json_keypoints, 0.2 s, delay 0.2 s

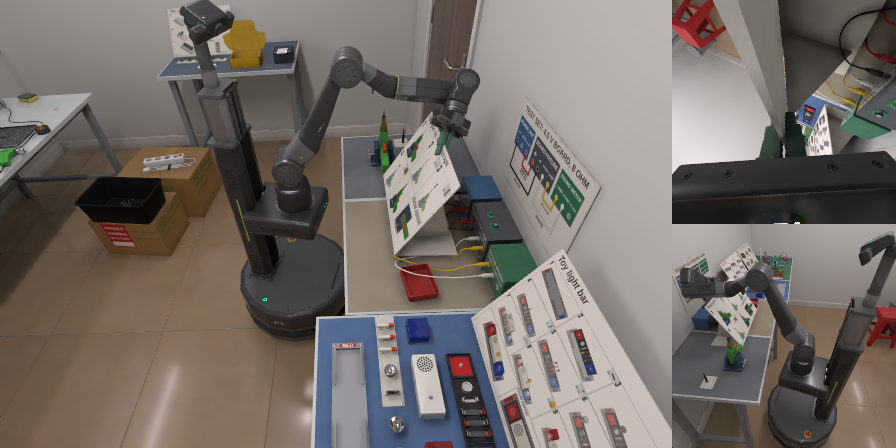R 604 -106 1053, -21 -77 -61, 83 18 -52, 3. Base. Camera 562 -1129 1699, -21 70 -68, 97 23 -6
{"arm": {"points": [629.8, -14.2, 1125.3, 594.7, -108.4, 1058.6, 613.7, -104.2, 1046.6]}, "base": [0.0, 0.0, 0.000]}

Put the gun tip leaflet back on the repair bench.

{"arm": {"points": [629.7, -14.7, 1125.2, 570.6, -114.1, 1073.6, 637.7, -99.3, 1031.3]}, "base": [0.1, 0.0, 0.001]}
